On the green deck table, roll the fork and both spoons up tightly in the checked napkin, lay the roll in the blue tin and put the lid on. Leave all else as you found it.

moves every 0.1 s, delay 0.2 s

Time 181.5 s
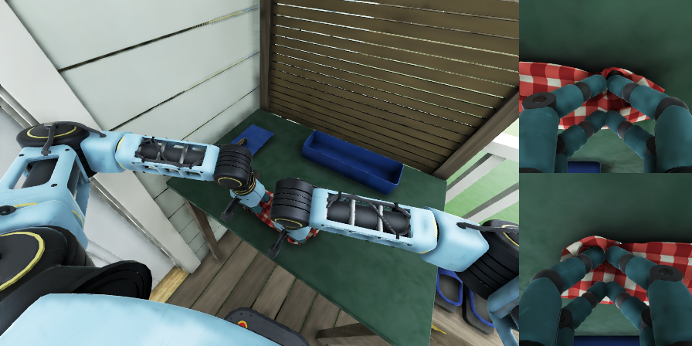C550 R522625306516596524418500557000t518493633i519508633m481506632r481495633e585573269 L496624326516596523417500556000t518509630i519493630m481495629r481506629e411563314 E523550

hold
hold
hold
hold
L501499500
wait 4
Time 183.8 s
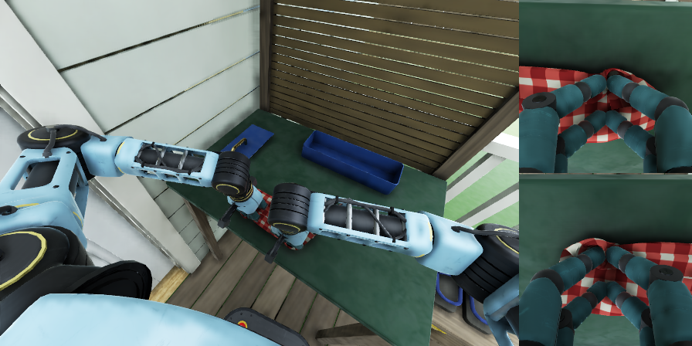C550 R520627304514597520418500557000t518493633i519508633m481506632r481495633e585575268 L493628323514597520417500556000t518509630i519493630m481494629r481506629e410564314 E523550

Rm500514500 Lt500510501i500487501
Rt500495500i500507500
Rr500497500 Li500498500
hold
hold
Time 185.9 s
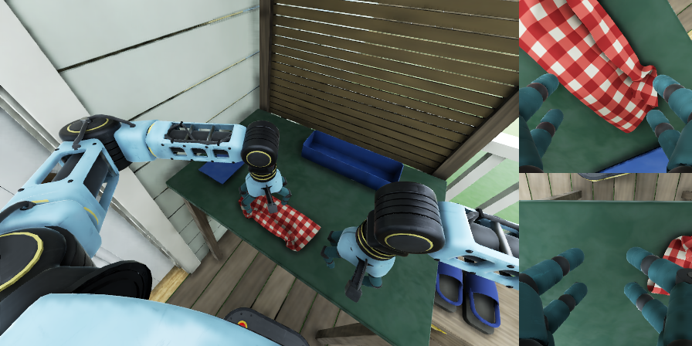C549 R546611279501600503417499556036t518474631i519526631m481526631r481474631e612565246 L504617324506599509404508474081t518549631i519452631m481451631r481549631e423564321 E523550

L517500502494460501500
L516501502495462501500
L513501501496469501500
L510500500497477501500
L506500499498486501500
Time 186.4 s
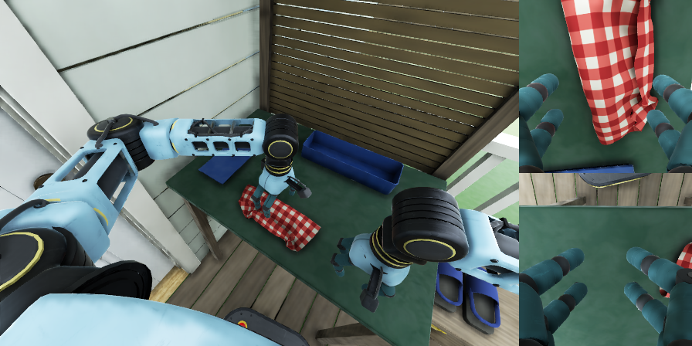C550 R549611276500600501417500556036t518474631i519526631m481526631r481474631e615565240 L511617325501600502431502428081t518549631i519452631m481451631r481549631e433566323 E523550

hold
hold
hold
hold
hold
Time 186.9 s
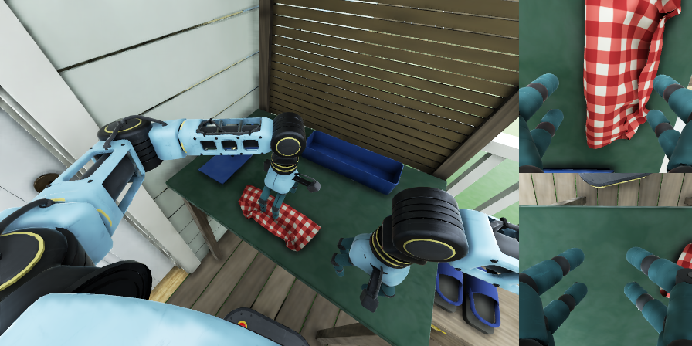C550 R549611276500600501417500556036t518474631i519526631m481526631r481474631e615565240 L513617325500600500444500417081t518549631i519452631m481451631r481549631e437567323 E523550

hold
hold
L499500500
hold
hold
L499499499
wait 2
L499501499t500489500i500510500m500511500r500489500
L499502499t500497500i500506500m500505500r500495500
L500505500t500497500i500504500r500497500
L500506500500501500500t500496500i500505500m500504500r500496500
L500508500t500496500m500505500
L500509500t500495500
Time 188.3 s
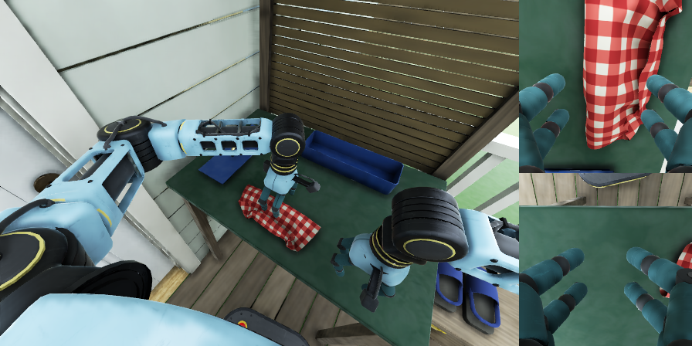C550 R549611276500600501417500556036t518474631i519526631m481526631r481474631e615565240 L513618325500600500444500417070t518544631i519457631m481457631r481543631e436567323 E523550

L500510500t500498500i500503500r500497500
L500511500501501500500t500493499i500511499m500511499r500489499
L500514499t500498500i500504500m500504500r500496500
L500517499t501500500i500499500m500499500r500500499
L500520499t500503500m500496500r500504500
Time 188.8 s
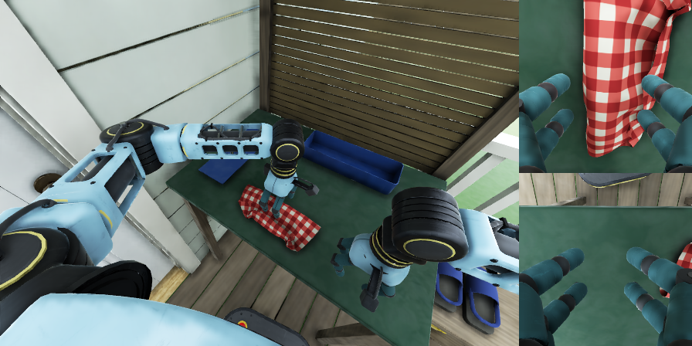C550 R549611276500600501417500556036t518474631i519526631m481526631r481474631e615565240 L513621325500600500443499418059t518538631i519463631m481462631r481538631e437568323 E523550

L500520500
L499517499t500501500e500504499
L499513499
hold
hold
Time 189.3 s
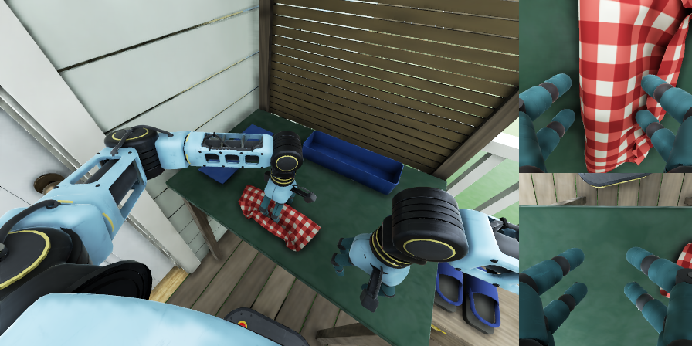C550 R549611276500600501417500556036t518474631i519526631m481526631r481474631e615565240 L513629325499600500442500418059t519538631i519463631m481462631r481538631e437571322 E523550

hold
Lt500495500i500505500m500505500r500495500
hold
Lt500495500m500505500
Lt500495500i500505500m500505500r500495500
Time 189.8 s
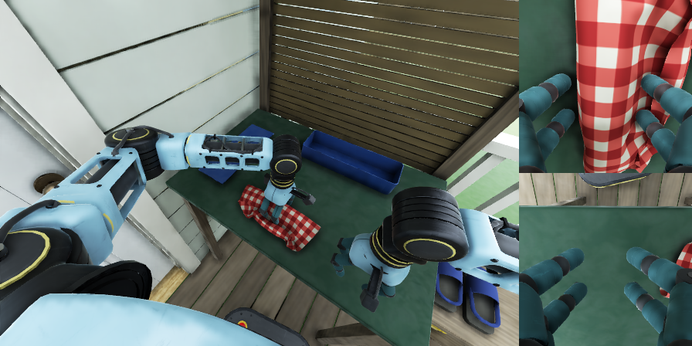C550 R549611276500600501417500556036t518474631i519526631m481526631r481474631e615565240 L513631326500600500442500418059t519538631i519463631m481463631r481537631e437571322 E523550

Lt500495500i500505500m500505500r500495500
Lt500495500i500505500m500505500r500495500
Lt500495500i500505500m500505500r500495500
Lt500495500i500505500m500505500r500495500
Lt500495500i500505500m500505500r500495500
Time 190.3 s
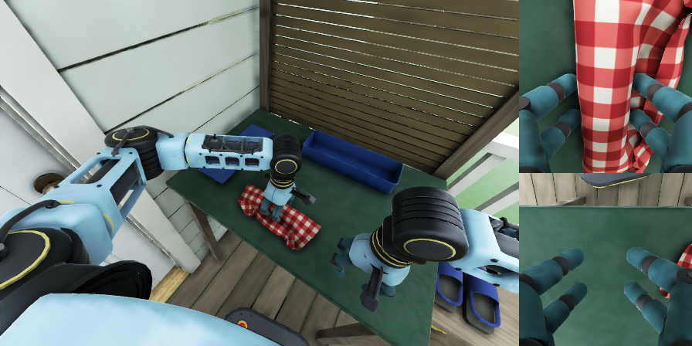C550 R549611276500600501417500556036t518474631i519526631m481526631r481474631e615565240 L513631326500600500442500418043t519530631i519470631m481470631r481530631e437571322 E523550

Lt500495500i500505500m500505500r500495500
Lt500495500i500505500m500505500r500495500
Lt500495500i500505500m500505500r500495500
Lt500495500i500505500m500505500r500495500
Lt500495500i500505500m500505500r500495500
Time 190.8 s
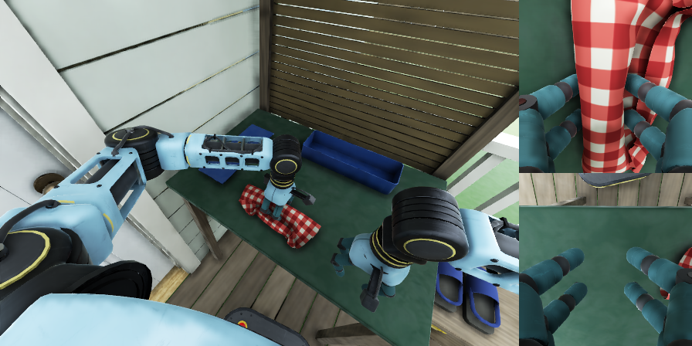C550 R549611276500600501417500556036t518474631i519526631m481526631r481474631e615565240 L513631326500600500442500418029t519522631i519477631m481477631r481524631e437571322 E523550

Lt500495500i500505500m500505500r500495500
Lt500495500i500505500m500505500r500495500
Lt500495500i500505500m500505500r500495500
Lt500495500i500506500m500505500r500495500
Lt500494500m500506500r500494500
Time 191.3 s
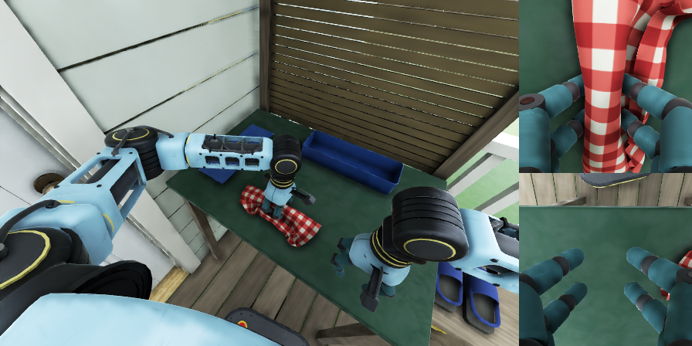C550 R549611276500600501417500556036t518474631i519526631m481526631r481474631e615565240 L513631326500600500442500418017t519516631i519483631m481483631r481517631e437571322 E523550

Lt500498499i500508499m500507499
Li500503498m500508499r500493499
Lt500496498i500506498m500505498r500496498
Lt500490497i500512495m500512495r500488495
Lt500486495i500520492m500520491r500481492
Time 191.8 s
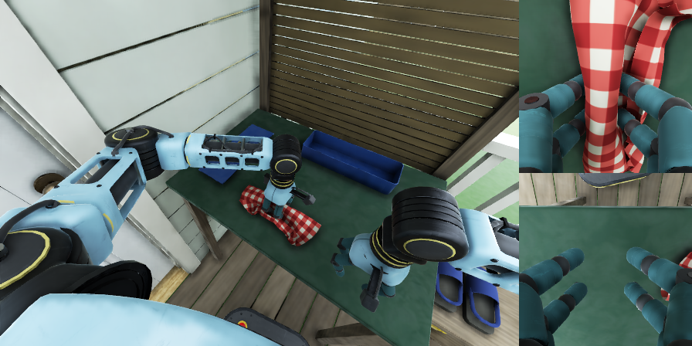C550 R549611276500600501417500556036t518474631i519526631m481526631r481474631e615565240 L513631326500600500442500418016t519515632i519483633m481484633r481515633e437571322 E523550

Lt500483493i500525489m500525488r500476489
hold
hold
Lr500477489
hold
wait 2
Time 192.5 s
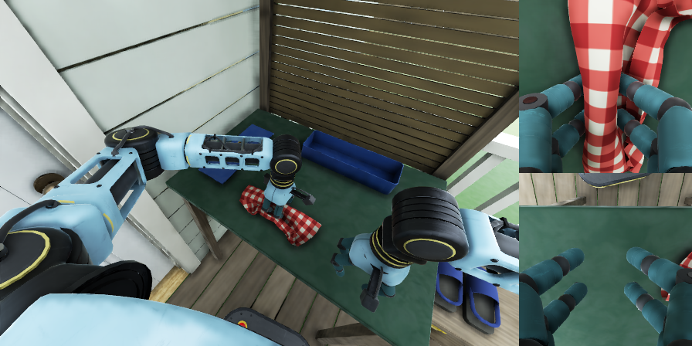C550 R549611276500600501417500556036t518474631i519526631m481526631r481474631e615565240 L513631326500600500442500418014t519513632i519483632m481484633r481515632e437571322 E523550

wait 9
L500497499
L500494499
L499487499500501500500
L498481500500504500500
L496475501500510500500
L494471501500518500500
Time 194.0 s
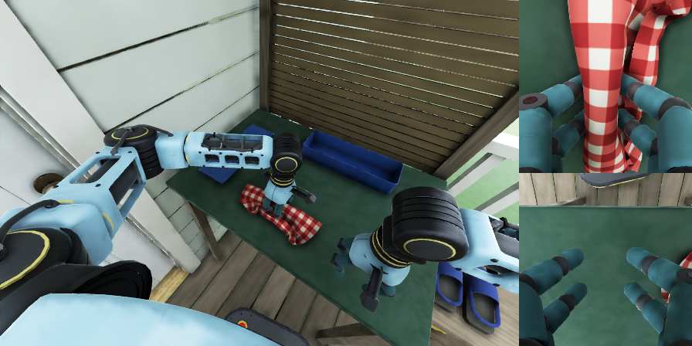C550 R549611276500600501417500556036t518474631i519526631m481526631r481474631e615565240 L513628325500600500442500419014t519513632i519483632m481484633r481515632e437571322 E523550

L492470503500526500500
L490472503500533500500
L489475504500537500500
L488479504499539500500
L488483504500539500500
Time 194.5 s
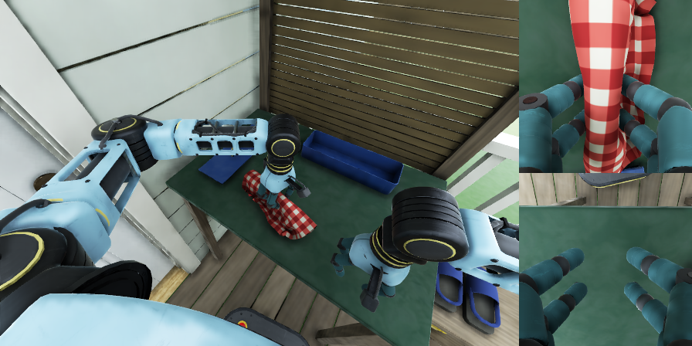C550 R549611276500600501417500556036t518474631i519526631m481526631r481474631e615565240 L510618327500600500420500440014t519513632i519483632m481484633r481515632e434566323 E523550

L488486504500539500500e490490499
L488489504500539500500e490490499
L488492504500539500500
L488495504500539501500
L488496504500539501500
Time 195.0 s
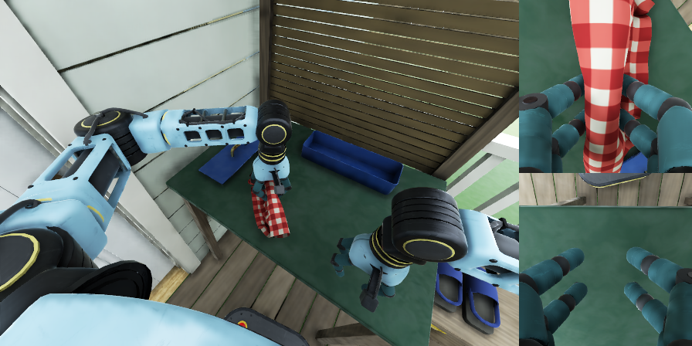C550 R549611276500600501417500556036t518474631i519526631m481526631r481474631e615565240 L506612329500600500401500490014t519513632i519483632m481484633r481514632e430562323 E523550

L488496504500539501500
L488497504500539500500
L488498504500539500500
L488499504500539500500
L488499504500538500500
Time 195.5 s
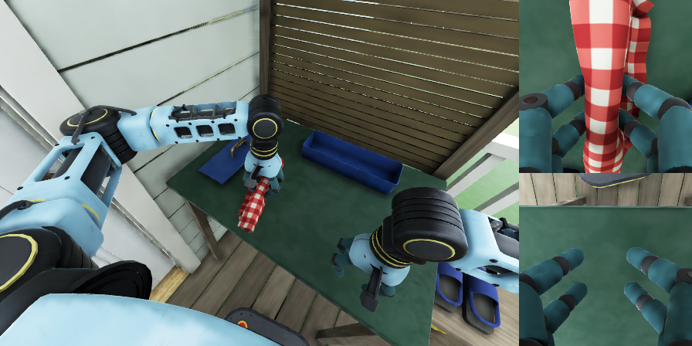C550 R549611276500600501417500556036t518474631i519526631m481526631r481474631e615565240 L501611331500600500409500542014t519513632i519483632m481484633r481514632e426561322 E523550

L489499504500536500500
L491499503500529500500
L494499502500521500500e496496499
L496500501500513500500
hold
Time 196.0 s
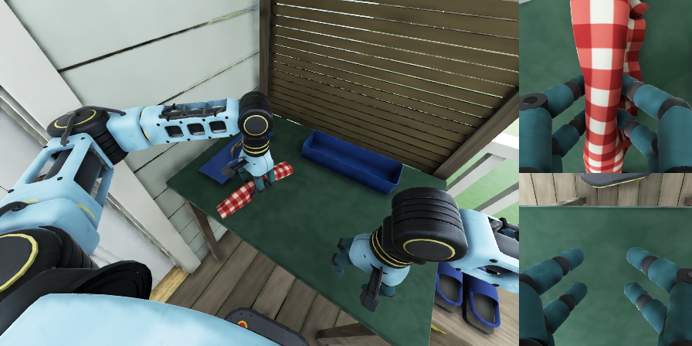C550 R549611276500600501417500556036t518474631i519526631m481526631r481474631e616565240 L497610332500600500439500579015t519513632i519483632m481484633r481514632e422560320 E523550

hold
hold
L500499498
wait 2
L500499499
hold
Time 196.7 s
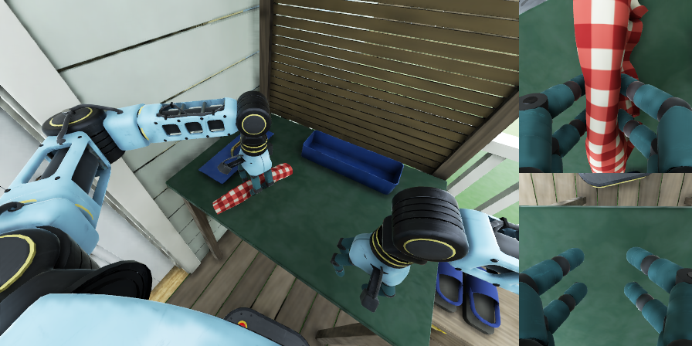C550 R549611276500600501417500556036t518474631i519526631m481526631r481474631e616565240 L496610333500600500446500584014t519513632i519483632m481485632r481514632e421559320 E523550

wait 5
B500500499
B501500496
B501500494
B501500492
B501500490
B502500487
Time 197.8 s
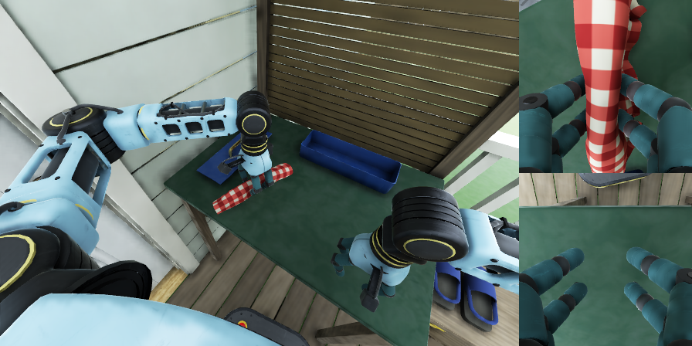C550 R549611276500600500417500556036t518474631i519526631m481526631r481474631e615565240 L496610333500600500446500584014t519513632i519483632m481485632r481514632e421559320 E523550

B503499486
B503499485
B502500484
B502500483
B503500483
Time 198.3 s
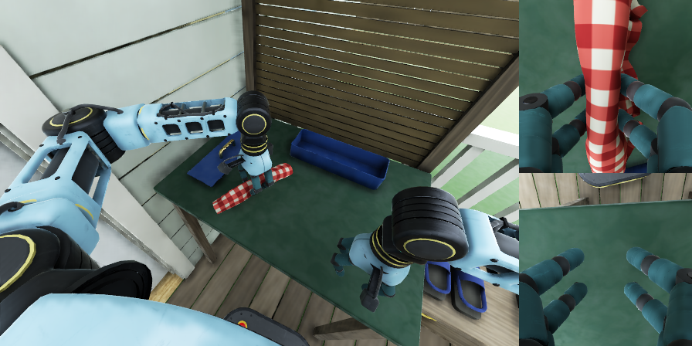C550 R549611276500600501417500556036t518474631i519526631m481526631r481474631e616565240 L496610333500600500446500584014t519513632i519483632m481485632r481514632e421559320 E523550

B503499484
B502499485
B502500485
B502500486
B502500488
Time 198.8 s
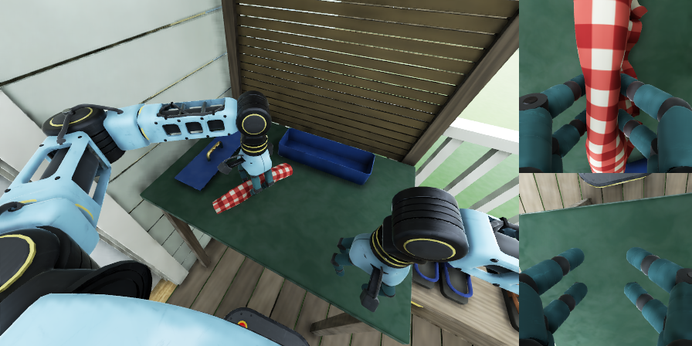C550 R549611276500600500417500556036t518474631i519526631m481526631r481474631e615565240 L496610333500600500446500584014t519513632i519483632m481485632r481514632e420559320 E523550

B502500491
B501500493
B501500495
hold
B501500494
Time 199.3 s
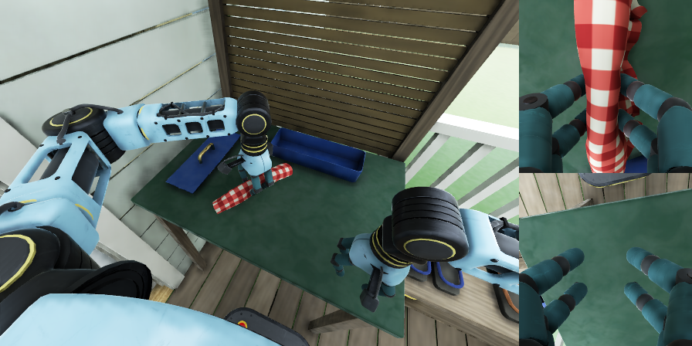C550 R549611276500600500417500556036t518474631i519526631m481526631r481474631e615565240 L496610333500600500446500584014t519513632i519483632m481485632r481514632e421559320 E523550

B503499481
B506499463
B508499448
B509498440
B509498439
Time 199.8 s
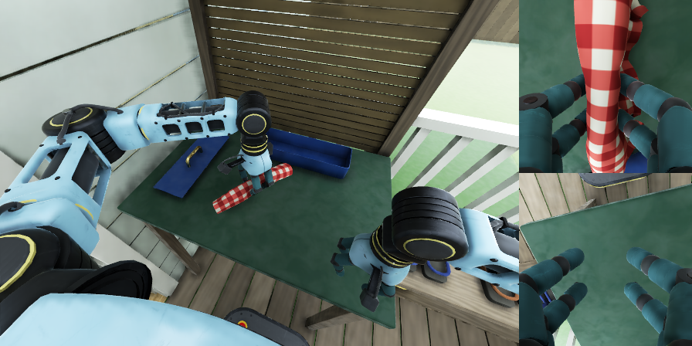C549 R549611277500600501417500556036t518474631i519526631m481526631r481474631e616565240 L497610333500600500446500584014t519513632i519483632m481485632r481514632e422559321 E523550

B508498446
B507499458
B504499474
hold
hold
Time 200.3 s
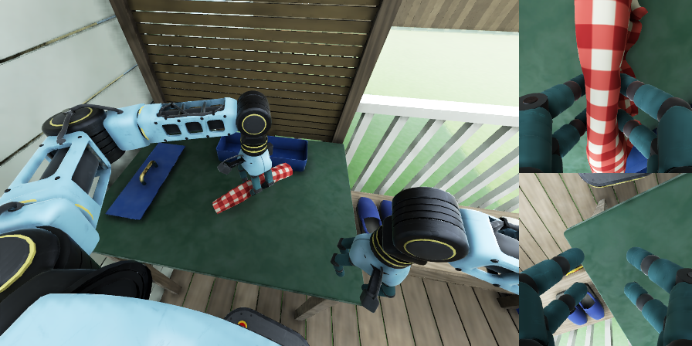C550 R549611276500600501417500556036t518474631i519526631m481526631r481474631e615565241 L496610333500600500446500584014t519513632i519483632m481484632r481513631e419559319 E523550

hold
hold
hold
hold
hold
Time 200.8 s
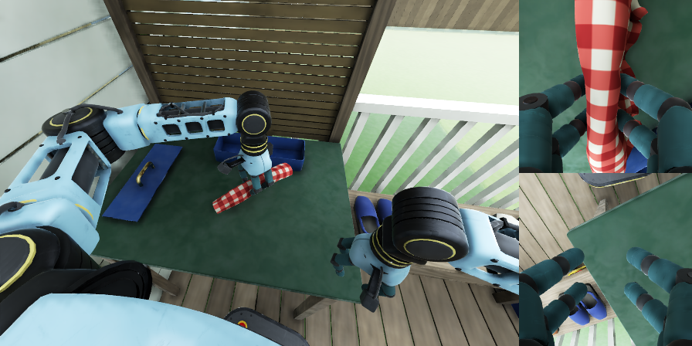C549 R549611276500600501417500556036t518474631i519526631m481526631r481474631e616565240 L496610333500600500446500584014t519513632i519483632m481484632r481513631e421559320 E523550

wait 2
L500500506500505500500
L500500514500512500500
L499500526500521500500
L499500536500529500500
L498501543501535500500
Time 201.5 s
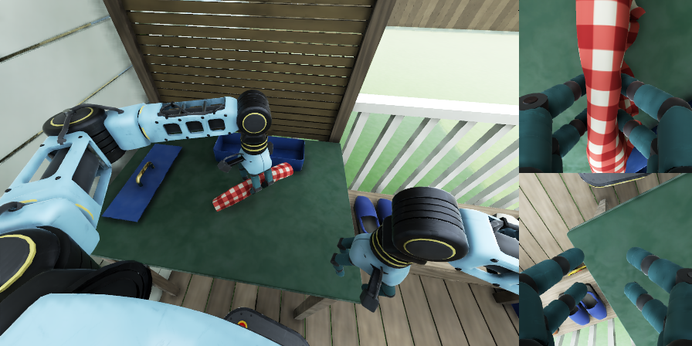C549 R549611276500600501417500556036t518474631i519526631m481526631r481474631e616565240 L496610334500600499450501586014t519513632i519483632m481484632r481513631e421559321 E523550

L498501547501538500500
L499501548501537500500
L499501548501533500500
L501502546501525500500
L503503545501516500500
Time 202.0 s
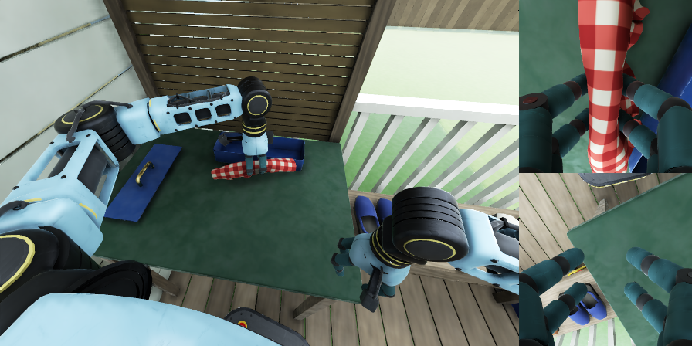C550 R549611276500600501417500556036t518474631i519526631m481526631r481474631e616565240 L496611351500600499492501600014t519513632i519483632m481485632r481513631e426559322 E523550

L505504544
L505506541
L505511535
L504516529
L503520523
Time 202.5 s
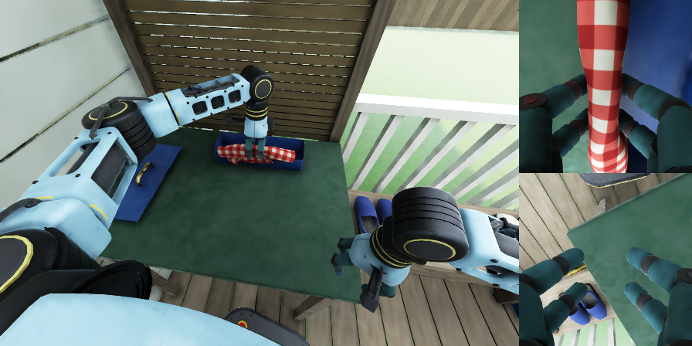C550 R549611276500600501417500556036t518474631i519526631m481526631r481474631e615565240 L498613369499600499515502599014t519513632i519483632m481485632r481513631e436559324 E523550

L502522518
L502522514
L502521511
L501520509
L501518507
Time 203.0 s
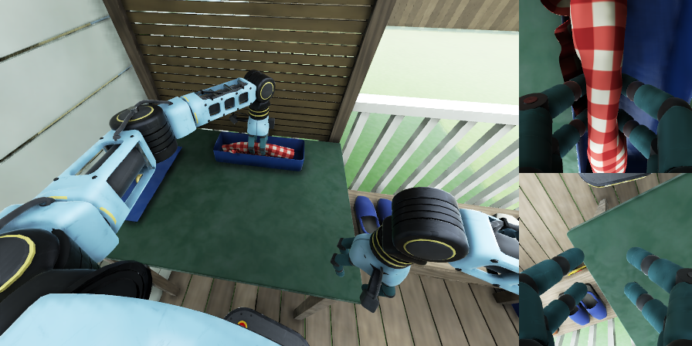C550 R549611276500600501417500556036t518474631i519526631m481526631r481474631e615565240 L499620379499600499516501599014t519513632i519483632m481485632r481513631e445561325 E523550

L500514505
L501509503
L500505501
hold
hold
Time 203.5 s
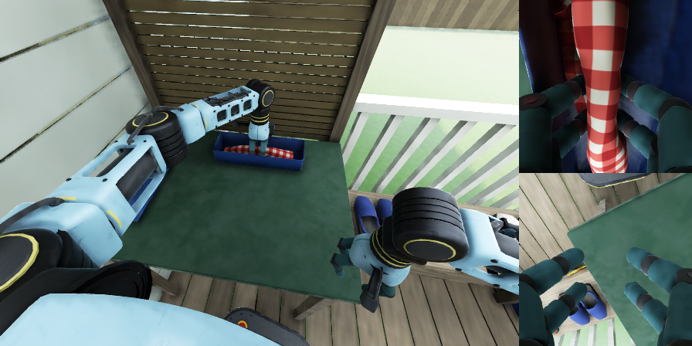C550 R549611276500600501417500556036t518474631i519526631m481526631r481474631e615565240 L499627382499600499515501599014t519513632i519483632m481485632r481513631e450564324 E523550

hold
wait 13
L500499499t499489495i500518492m500518492r500485493
L500498500t499502498i500503497m500502497r500500498
L500496500t499513500i500490499m500489499r500513500
L500493500t500515500i500487499m500486499r500516500
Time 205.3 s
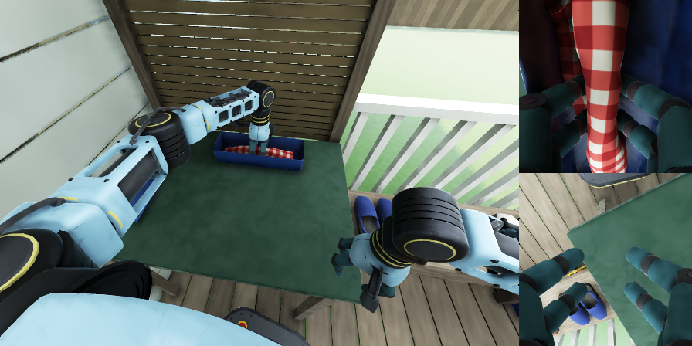C550 R549611276500600501417500556036t518474631i519526631m481526631r481474631e615565240 L500628383499600499516501599014t519514632i519483632m481485632r481513631e451564324 E523550

L500491500t500514500i500486500m500485500r500516500
L499490500t500506500i500489500r500508500e502493501
L499487499i500492500m500494500
L499482499i500497500m500498500
L500477499i500501500m500501500
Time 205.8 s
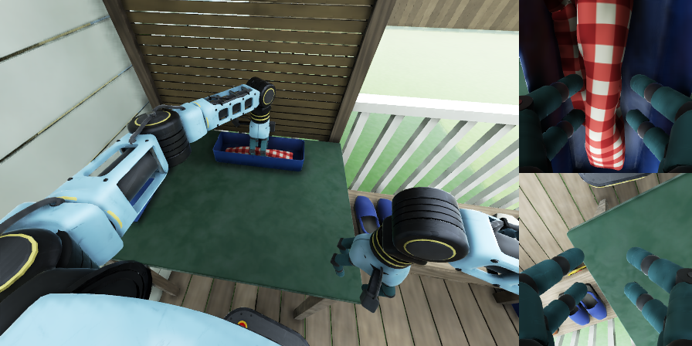C550 R549611276500600501417500556036t518474631i519526631m481526631r481474631e615565240 L500626383499600499516501599042t519530631i519472631m481471631r481529631e451563324 E523550

L500469499
L500463498
L499457497
L499455496i500501500
L498459497
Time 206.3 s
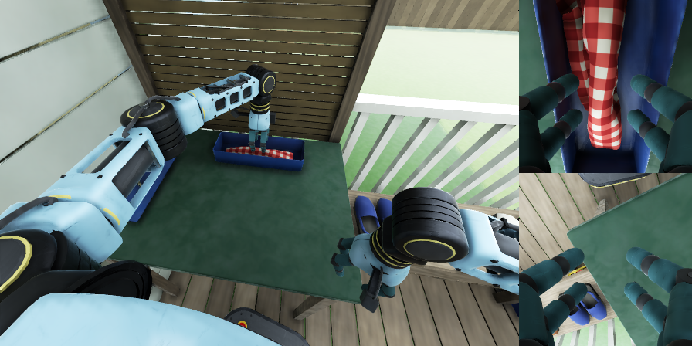C550 R549611276500600501417500556036t518474631i519526631m481526631r481474631e615565240 L500616383500600500515500599043t518529631i519470631m481470631r481529631e450559325 E523550

L499467497
L499478498
hold
hold
hold
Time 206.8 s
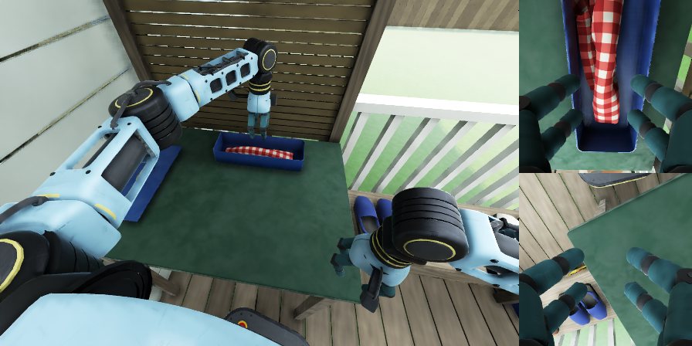C550 R549611276500600501417500556036t518474631i519526631m481526631r481474631e615565240 L499601383500600500515500599043t518529631i519470631m481470631r481529631e449553325 E523550

hold
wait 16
L491499496500497500500t500497500i500502500m500502500r500498500
L481498493500492500500t500495500i500505500m500505500r500495500e477499500
L463497489500483500500e458500497
L447496484500476499500i500503500m500503500r500497500e442500494
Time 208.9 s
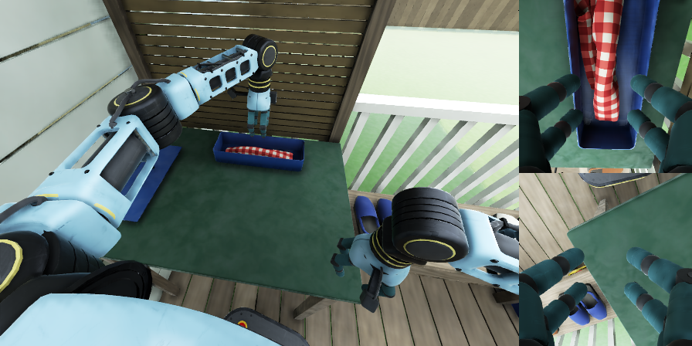C550 R549611276500600501417500556036t518474631i519526631m481526631r481474631e615565240 L499600383499600500515500599042t518529631i519471631m481471631r481529631e448552325 E523550

L435496481500470499500t500493498i500509498m500509498r500491498
L428497479499467500500t500499500i500501500m500501500r500499500
L426498478499465500500
L425499478499465500500
L425502477499465500500
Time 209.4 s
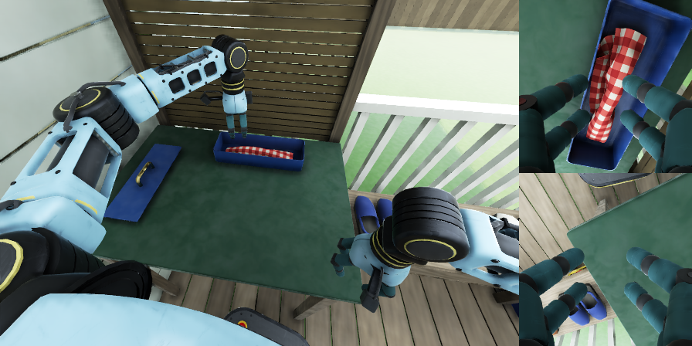C550 R549611276500600501417500556036t518474631i519526631m481526631r481474631e616565240 L479599377500600500484500599027t518521630i519478630m481478630r481522630e426553322 E523550

L425505477499465500500t500501500
L425508478499465501500
L425510478499464501500
L426512478499465501500
L428514479500466500500
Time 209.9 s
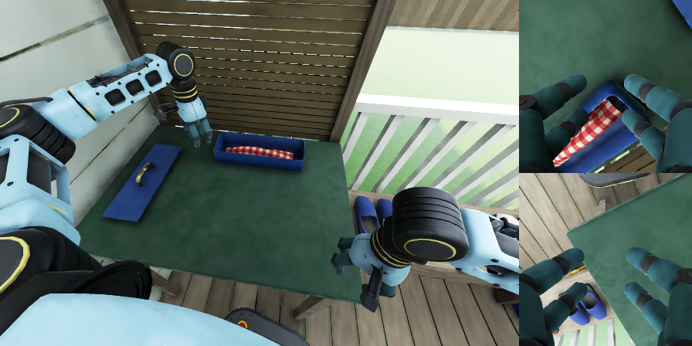C550 R549611276500600500417500556036t518474631i519526631m481526631r481474631e616565240 L450601369501600500440500580032t518524631i519476631m481476631r481524631e402554309 E523550

L432515480500468500500
L436516481500470500500
L440516482499472501500
L444516483499474501500
L454513485500478501500
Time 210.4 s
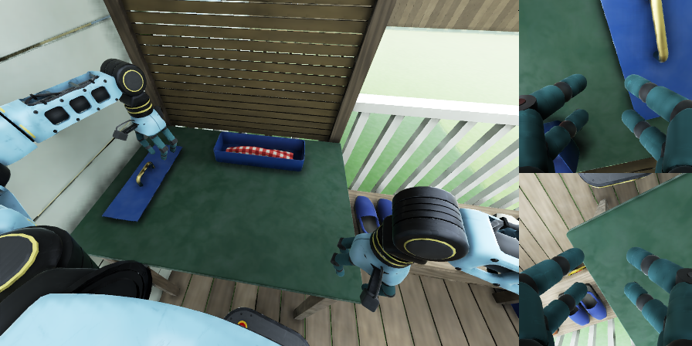C549 R549611276500600500417500556036t518474631i519526631m481526631r481474631e616565240 L422607362501600500410501545032t518524631i519476631m481476631r481524631e388552293 E523550

L466510489500484501500
L480505493500490500500
hold
hold
hold
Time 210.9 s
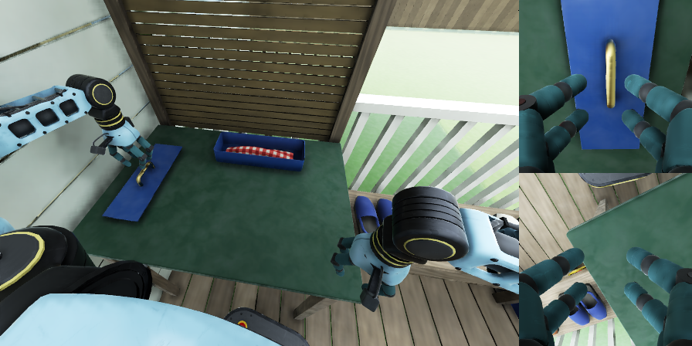C549 R549611277500600501417500556036t518474631i519526631m481526631r481474631e616565240 L404612357501600500402501518032t518524631i519476631m481476631r481524631e384550284 E523550

hold
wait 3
L502499498
hold
hold
hold
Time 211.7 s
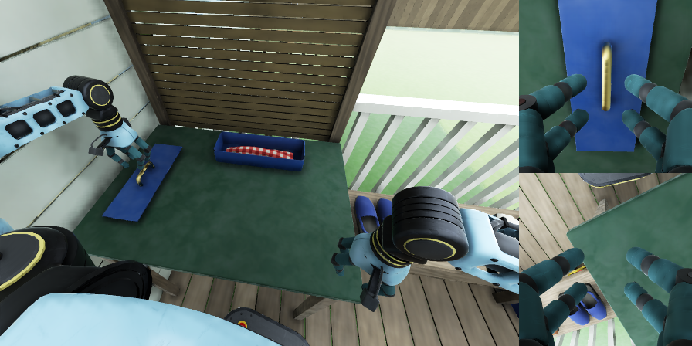C549 R549611277500600500417500556036t518474631i519526631m481526631r481474631e616565240 L404612357501600499401501516032t518524631i519476631m481476631r481524631e383550283 E523550

L500504499t500499500m500501500
L500510500t500494498i500509498m500509498r500491498
L500519500t500497500i500503500m500503500r500497500
L499527500t500492498i500512497m500511497r500488497
L499531500t500501501i500499501m500499501r500501501
L499530500m500498501
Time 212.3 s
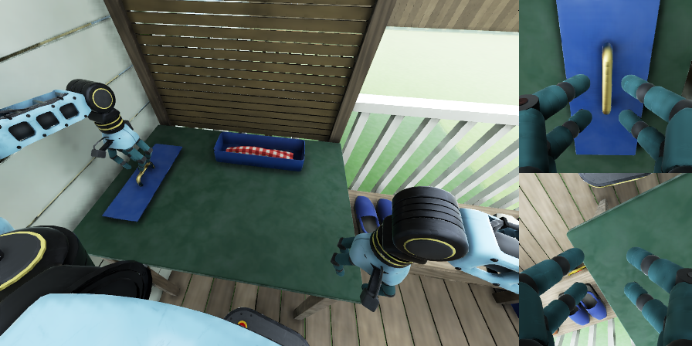C549 R549611277500600501417500556036t518474631i519526631m481526631r481474631e616565240 L404614357501600499401501516026t518521630i519479630m481479630r481521630e383550284 E523550

L500524500
L501517499
hold
Li500499500r500501500
hold
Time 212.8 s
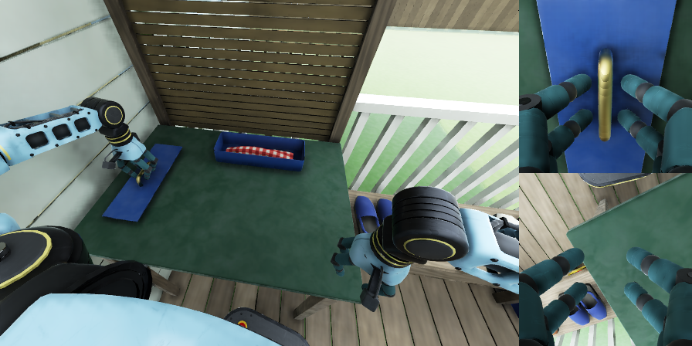C550 R549611277500600501417500556036t518474631i519526631m481526631r481474631e616565240 L403626357501600499401501516025t518521631i519480631m481480631r481520631e384552286 E523550

Lt500495500i500505500m500505500r500495500
hold
L500499499t500495500m500505500
Lt500495500i500505500m500505500r500495500
Lt500495500i500505500m500505500r500495500
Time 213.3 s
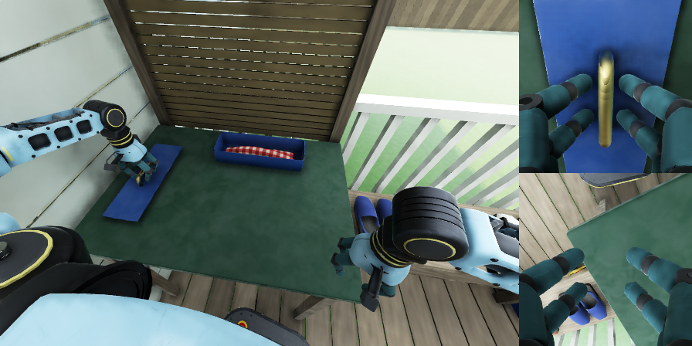C549 R549611277500600500417500556036t518474631i519526631m481526631r481474631e616565240 L403627357501600499401501516020t518518631i519482631m481482631r481518631e384552286 E523550

Lt500495500i500505500m500505500r500495500
Lt500497499i500504499m500504499r500496499
Lt500491496i500514494m500514494r500486494
Lt500496499i500506498m500506498r500494498
Lt500492497i500512495m500512495r500487495
